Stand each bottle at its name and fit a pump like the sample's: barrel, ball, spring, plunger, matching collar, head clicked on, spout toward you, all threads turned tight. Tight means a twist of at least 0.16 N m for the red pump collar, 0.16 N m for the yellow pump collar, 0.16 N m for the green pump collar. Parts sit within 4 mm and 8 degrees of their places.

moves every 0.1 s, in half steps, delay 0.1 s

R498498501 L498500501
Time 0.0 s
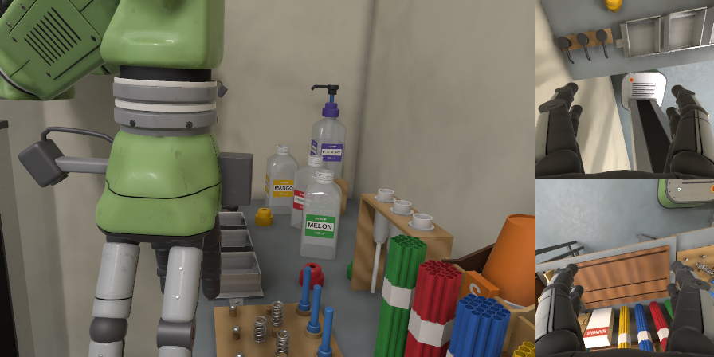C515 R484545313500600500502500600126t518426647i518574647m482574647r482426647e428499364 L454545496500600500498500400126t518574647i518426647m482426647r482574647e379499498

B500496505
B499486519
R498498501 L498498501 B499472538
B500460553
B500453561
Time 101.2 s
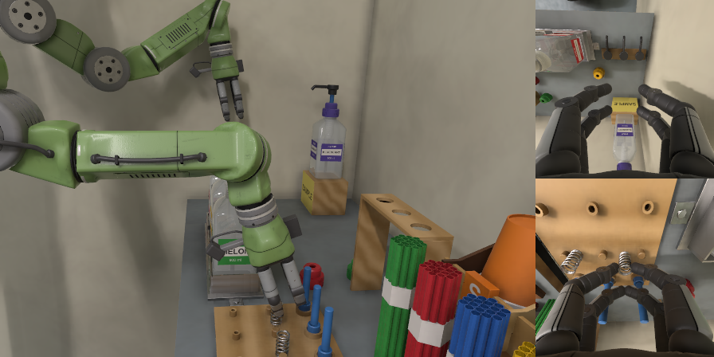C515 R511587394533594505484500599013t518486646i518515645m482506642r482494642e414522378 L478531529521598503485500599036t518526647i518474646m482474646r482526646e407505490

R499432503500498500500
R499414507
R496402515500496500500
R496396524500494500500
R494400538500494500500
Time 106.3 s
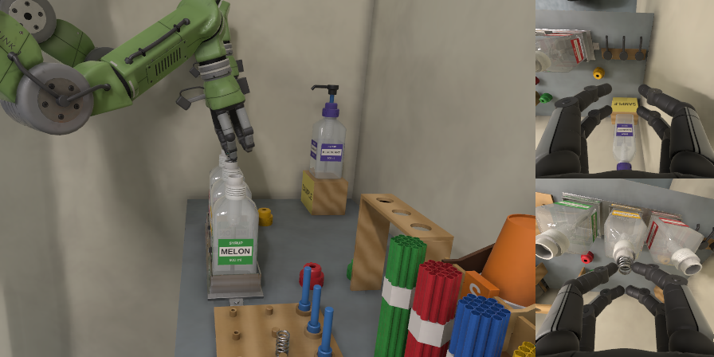C515 R487540456530595510467500594021t518482646i518519646m482509643r482491643e422513397 L478531529521598503485500599036t518526647i518474646m482474646r482526646e407505490

R500484496i500503500m500510502r500489502
R503470492m500506502r500494502
R515470475i500499500
R530478452m500502501
R546496424r500499500
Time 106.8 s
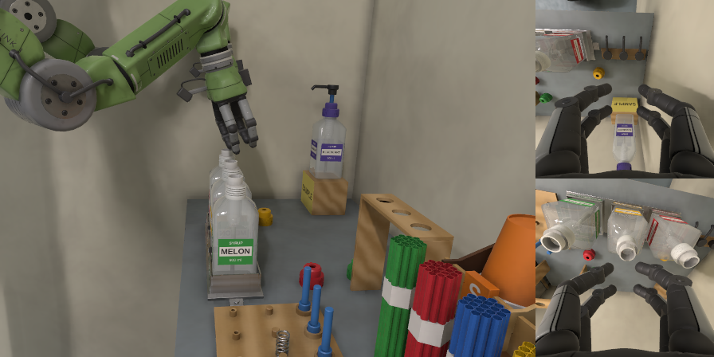C515 R489535453530595510467500594029t518478646i518522646m482521646r482479646e424511396 L478531529521598503485500599036t518526647i518474646m482474646r482526646e407505490

R556514404
R552534392498506501500
R546548389499510503500
R538558390499514503500
R533562390497518504500
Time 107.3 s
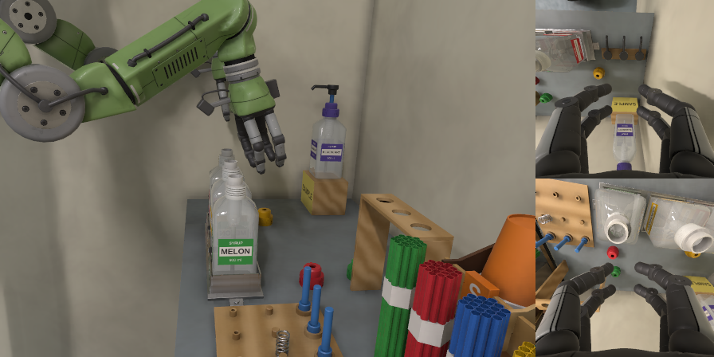C515 R503543427528596509471499596028t518478646i518522646m482522646r482478646e423515386 L478531529521598503485500599036t518526647i518474646m482474646r482526646e407505490

R527566391498520505500
R523570391498518505500
R518570391
R516570392
R515570393
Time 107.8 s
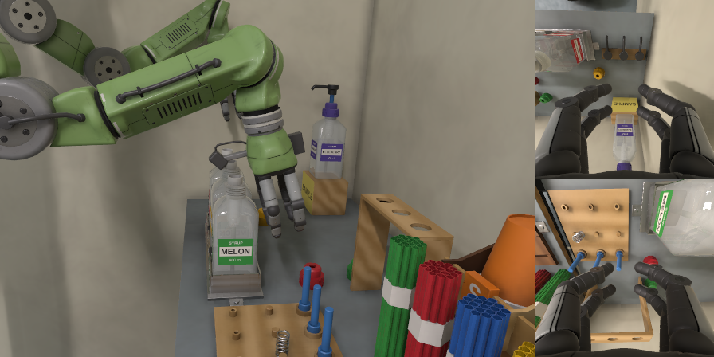C515 R510562398525597505484499599028t518477646i518522646m482522646r482478646e420519379 L478531529521598503485500599036t518526647i518474646m482474646r482526646e407505490

R513568398
R509556413
R506542435
R503522465
hold
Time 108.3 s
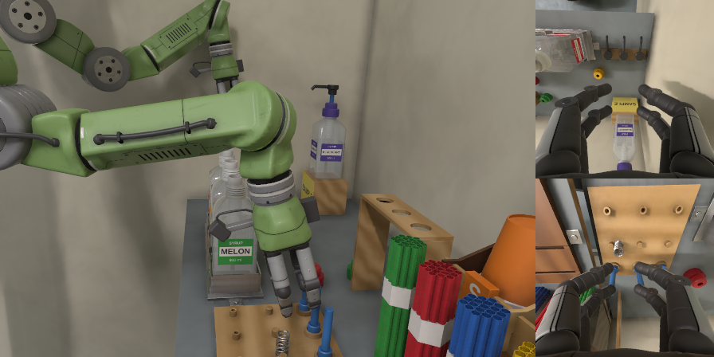C515 R513577376525597505484499599028t518477646i518522646m482522646r482478646e420520375 L478531529521598503485500599036t518526647i518474646m482474646r482526646e407505490

hold
hold
hold
hold
R500500500
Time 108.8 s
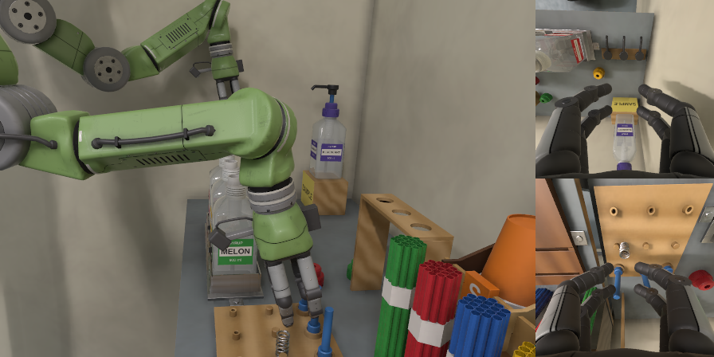C515 R513577375526597504484500599028t518477646i518522646m482522646r482478646e420520375 L478531529521598503485500599036t518526647i518474646m482474646r482526646e407505490

R499500503
hold
hold
R499498498
R499502498
R499520498500502500500
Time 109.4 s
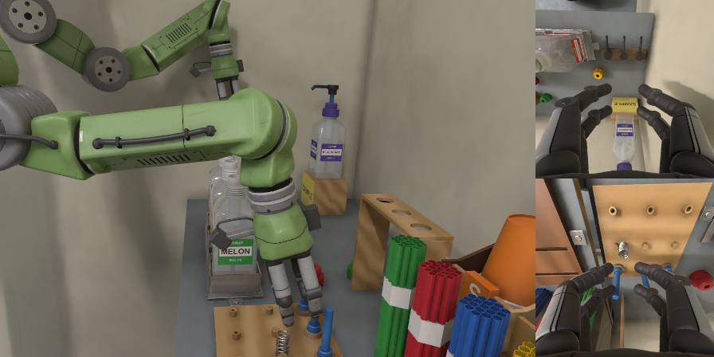C515 R513577376526597504484500599028t518477646i518522646m482522646r482478646e420520375 L478531529521598503485500599036t518526647i518474646m482474646r482526646e407505490

R497540499t500502500i500498500m500498500r500502500
R497550499t500508500i500493500m500492500r500507500
R499546498t500507500i500495500m500495500r500506500
R499528498t500504498i500494498m500494498r500506498
R497510499t500501500i500499500m500499500r500501500
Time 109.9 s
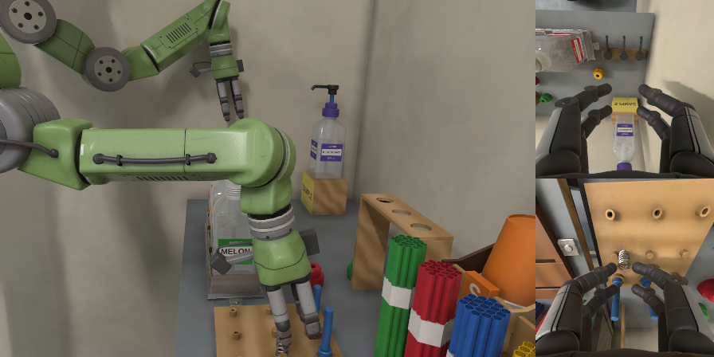C515 R513587375525597504485500599018t518484646i518517646m482516646r482483646e420521375 L478531529521598503485500599036t518526647i518474646m482474646r482526646e407505490

Rt500499501i500501501m500496501r500503501
Rt500498501i500502501m500498501
Rm500496500r500504500
Rt500504498i500495498m500496498r500504498
Rt500510496i500487495m500489495r500510495
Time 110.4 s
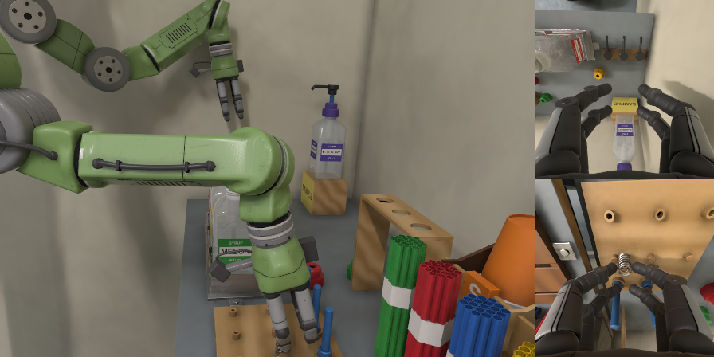C515 R513588375526597504485500599020t518482647i518518647m482512647r482487646e420521375 L478531529521598503485500599036t518526647i518474646m482474646r482526646e407505490

Rt500504500i500496500m500499500r500501500
Rt500502500i500496499m500498500r500502500
Rt500507498i500489496m500493498r500507498
Rt500512494i500481491m500485492r500516492
R500496500i500482492m500486493r500514493
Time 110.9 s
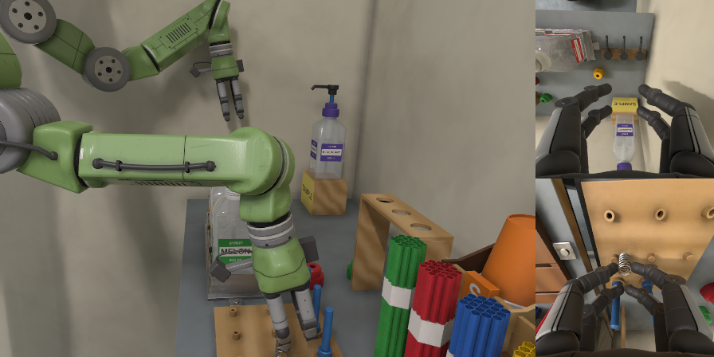C515 R513588375526597504485500599015t518485646i518515646m482506644r482493644e420521375 L478531529521598503485500599036t518526647i518474646m482474646r482526646e407505490

R500494500t500513494i500481492m500486493r500514493
R498480501t500513495r500514494
R497464499
R497440504500498500500
R496420506
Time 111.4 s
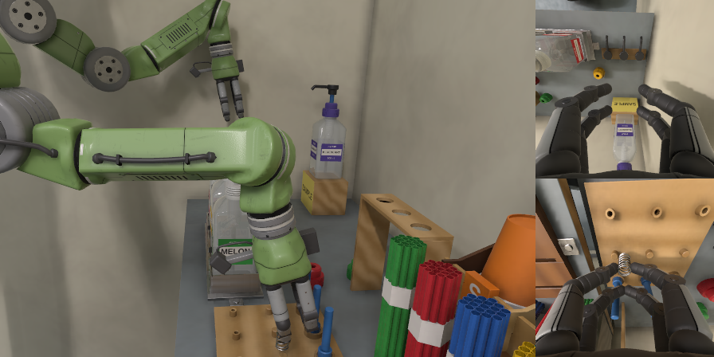C515 R513583376526597504485500599013t518485646i518515645m482505644r482494644e419520376 L478531529521598503485500599036t518526647i518474646m482474646r482526646e407505490

R492412515500498500500
R489412523
R487412533501496502500
R484410541
R480412554500496500500
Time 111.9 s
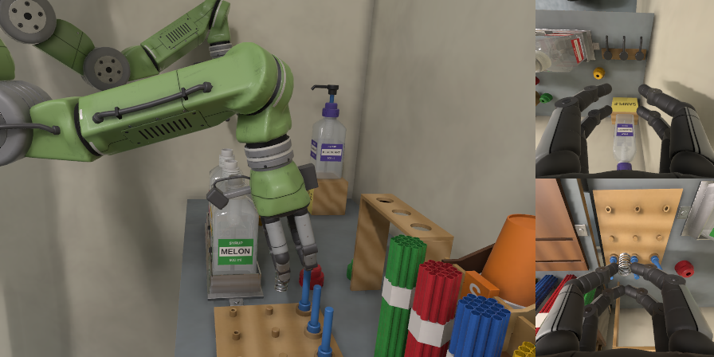C515 R511560381526597505482500598013t518485646i518515645m482505644r482494644e420518377 L478531529521598503485500599036t518526647i518474646m482474646r482526646e407505490

R474412566500496500500
R471416577501496502500
R466422586501496502500e510472520 Le501502502
R463430594501496502500
R461438599501496502500
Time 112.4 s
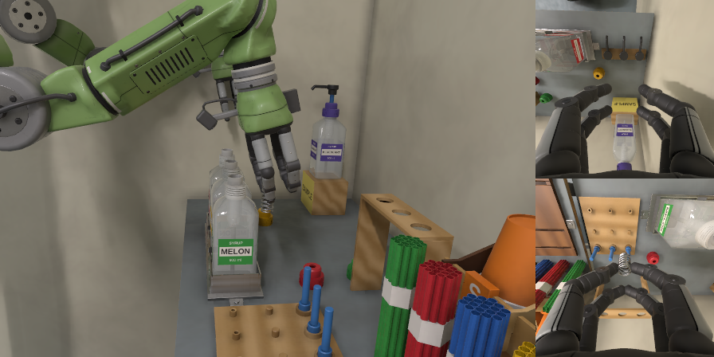C515 R503538401526596505479500598013t518485646i518515645m482505644r482494644e421512381 L478531529521598503485500599036t518526647i518474646m482474646r482526646e407505490

R456448602501496502500
R452456599501496502500
R457468581
R469478560502498499500
R482488531502498499500
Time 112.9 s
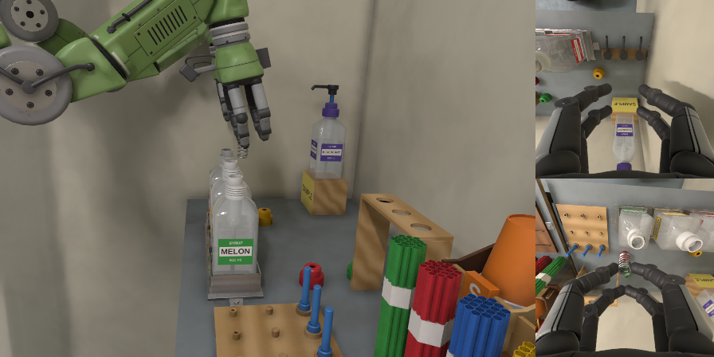C515 R493526425525597506477500597013t518485646i518515645m482505644r482494644e422507388 L478531529521598503485500599036t518526647i518474646m482474646r482526646e407505490

hold
hold
hold
R499498498
R500502500499500503500
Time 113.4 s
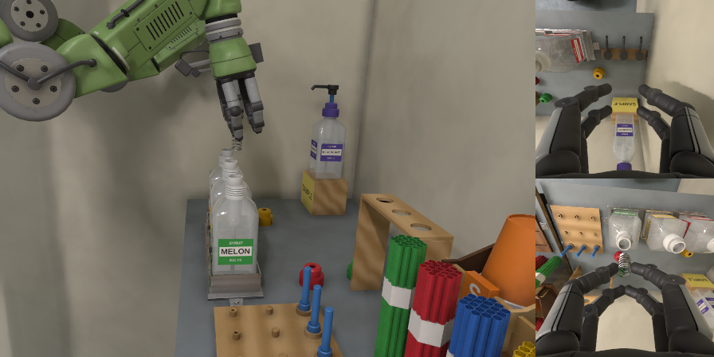C515 R491525428525597506476500597013t518485646i518515645m482505644r482494644e422507388 L478531529521598503485500599036t518526647i518474646m482474646r482526646e407505490

R503520501496500515500
R506540499495500527500
R505548497494500521500
R501544497499500507500
R496534497
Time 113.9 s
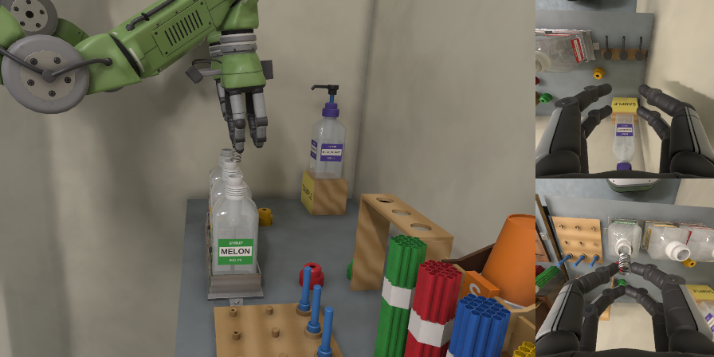C515 R493534428512599503476500597013t518485646i518515645m482505644r482494644e426507390 L478531529521598503485500599036t518526647i518474646m482474646r482526646e407505490

R496520497
R497512499
R499512498
R496512497501500493500
R494512496503500488500
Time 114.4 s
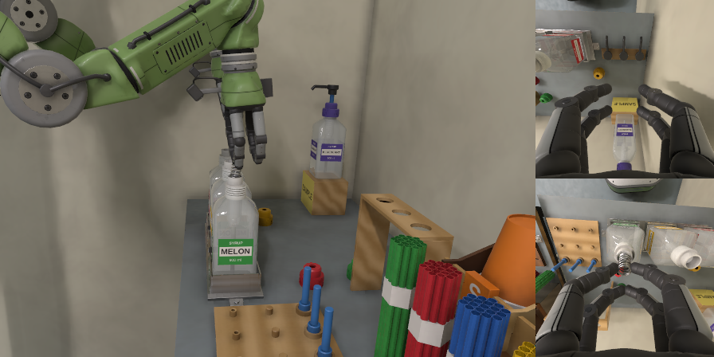C515 R492539428512599503476500597013t518485646i518515645m482505644r482494644e424510389 L478531529521598503485500599036t518526647i518474646m482474646r482526646e407505490

R492510497504500485500
R492506497503500488500
R495502498503500492500
hold
hold
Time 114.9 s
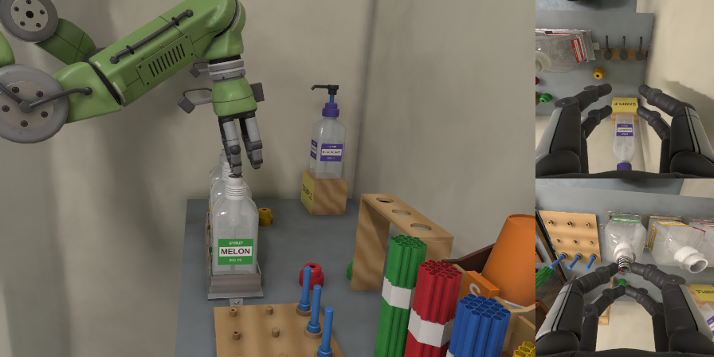C515 R491541428523597506476500597013t518485646i518515645m482505644r482494644e419514386 L478531529521598503485500599036t518526647i518474646m482474646r482526646e407505490

hold
Rt500514494i500482493
R496498497
R496498495
hold
